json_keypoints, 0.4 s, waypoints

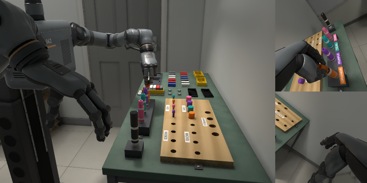R 406 -450 214, 0 0 -100, 100 0 0, 96, tips 17 -13 122, 29 106 123, 6 107 125, -18 107 121. L 467 138 122, 0 -3 -100, -39 92 -2, 9, tips 17 -33 123, 25 -59 124, 6 -58 124, -14 -43 57. Base. Camera 590 -787 412, -17 92 -34, 99 17 -3
{"right": {"points": [406.1, -449.6, 333.6, 348.1, -449.6, 213.6, 464.1, -449.6, 213.6], "thumb": [16.8, -12.7, 121.9], "index": [29.1, 106.0, 123.5], "middle": [5.6, 107.0, 124.6], "ring": [-18.0, 106.8, 121.1]}, "left": {"points": [467.3, 141.2, 242.0, 461.3, 151.5, 121.7, 472.5, 124.7, 122.3], "thumb": [16.8, -33.1, 123.1], "index": [24.6, -59.2, 124.1], "middle": [5.6, -58.1, 123.9], "ring": [-13.6, -43.0, 56.7]}, "base": [0.0, 0.0, 0.000]}

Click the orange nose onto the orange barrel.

{"right": {"points": [406.6, -450.0, 333.2, 348.6, -449.9, 213.2, 464.6, -449.9, 213.2]}, "left": {"points": [469.7, 139.1, 221.2, 463.1, 146.0, 101.2, 470.8, 127.6, 101.3], "thumb": [18.0, -47.7, 118.6], "index": [23.6, -51.2, 121.1], "middle": [5.6, -51.1, 120.6], "ring": [-13.5, -43.1, 56.7]}}
